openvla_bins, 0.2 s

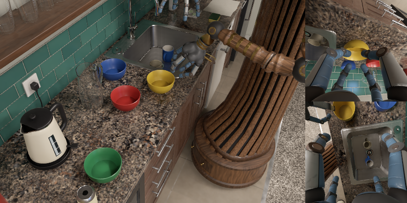R 147 -493 1565, -15 84 52, -20 -54 82, 195, tips 0 -110 179, 109 0 179, 0 109 179, -109 0 179. L 130 -165 1463, -56 56 61, 51 81 -29, 50, tips 0 35 179, 34 0 179, 0 -34 179, -34 0 179. Camera 1012, 1 -73 -69

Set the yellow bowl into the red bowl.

128 128 128 128 128 128 255 128 128 128 128 128 128 128 128 128 128 128 128 128 136 136 128 128 128 53 128 124 128 124 128 128 128 132 128 132 128 128
